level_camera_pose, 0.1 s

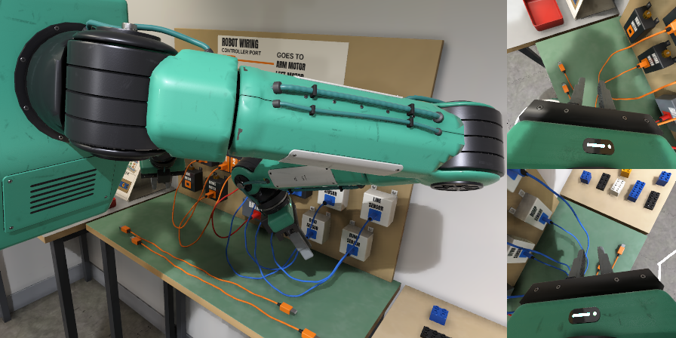R 132 429 681, 57 82 -2, -4 0 -100, 24. L -242 411 958, -20 81 56, 94 0 34, 26. Base. Camera 1385, 2 35 94, 100 -5 0
R533607420557582498496500400024 L439603489480581556594500534026 B500500500

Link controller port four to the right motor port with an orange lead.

R528613420556582489481500402024 L429611491471581551587500549026
